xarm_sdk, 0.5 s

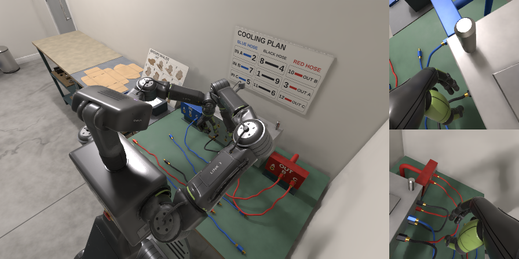R 503 -100 278, 15 12 -98, -17 -98 -14, 30, tips 15 24 124, 24 69 125, 6 69 125, -10 41 66, -22 39 60. L 569 70 123, 15 -50 -86, 11 -85 51, 31, tips 15 -24 124, 23 -70 125, 6 -69 125, -10 -40 66, -21 -39 59. Base. Camera -85 -413 922, 52 49 -70, 70 -72 2
right.set_servo_cartesian([503.2, -100.1, 277.7, -171.9, -7.2, -10.9])
right.set_gripper_position(266)
right.move_thumb(14.9, 24.3, 124.3)
right.move_index(23.8, 69.3, 125.5)
right.move_middle(6.2, 69.4, 125.0)
right.move_ring(-9.8, 40.7, 65.9)
right.move_little(-21.5, 39.2, 60.0)
left.set_servo_cartesian([568.7, 69.6, 123.5, 149.1, -4.0, 9.9])
left.set_gripper_position(270)
left.move_thumb(15.4, -24.0, 124.1)
left.move_index(23.4, -69.6, 125.4)
left.move_middle(6.3, -69.5, 125.0)
left.move_ring(-9.8, -40.2, 66.0)
left.move_little(-21.4, -38.8, 59.3)
base.move(0.0, 0.0, 0.0)

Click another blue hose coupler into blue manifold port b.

right.set_gripper_position(265)
right.move_thumb(14.8, 23.6, 124.3)
right.move_index(23.8, 69.0, 125.6)
right.move_middle(6.2, 69.3, 125.1)
right.move_ring(-9.8, 40.7, 66.0)
right.move_little(-21.3, 39.2, 60.0)
left.set_servo_cartesian([529.5, 90.9, 187.3, 152.2, -2.8, 23.1])
left.set_gripper_position(271)
left.move_thumb(15.4, -24.3, 124.1)
left.move_index(23.3, -69.9, 125.6)
left.move_middle(6.4, -70.1, 124.8)
left.move_ring(-9.9, -39.9, 65.7)
left.move_little(-20.9, -39.0, 59.1)
